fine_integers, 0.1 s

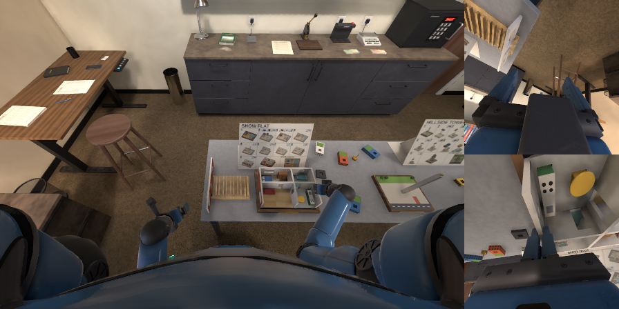R 463 -460 98, 49 0 -87, 1 100 0, 9. L 299 241 219, 50 6 -87, -40 90 -17, 94. Base. Head 0 56. Camera 101 0 951, 56 0 -83, 0 -100 0
46297,-45989,9772,117,26263,-20,928,29890,24136,21855,-5994,25496,-777,9375,0,0,0,-5,9769

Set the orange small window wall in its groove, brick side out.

46309,-46051,9744,104,26254,-72,2185,29904,24119,21852,-5993,25498,-773,9375,-5,13,0,-3,9770
